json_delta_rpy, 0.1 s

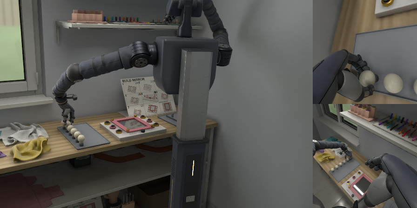R 288 -28 1459, -33 38 -87, 76 65 0, 96, tips 15 -12 123, 21 106 124, 4 106 125, -13 107 122, -28 104 102. L 457 564 824, -19 15 -97, -77 59 24, 32, tips 16 -23 124, 24 -70 125, 6 -70 125, -10 -40 66, -21 -39 59. Base. Camera -1414 618 1503, 91 -30 -28, -30 -95 5

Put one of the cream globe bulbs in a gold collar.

{"left": {"position": {"x": -0.4, "y": -10.2, "z": 15.4}, "grip": 0.16, "thumb": {"thumb_x": 0.1, "thumb_y": -2.6, "thumb_z": -0.5}, "index": {"index_x": -0.1, "index_y": 2.3, "index_z": -0.2}, "middle": {"middle_x": -0.2, "middle_y": 2.1, "middle_z": -0.1}, "little": {"little_x": -0.1, "little_y": -1.2, "little_z": -0.5}}}
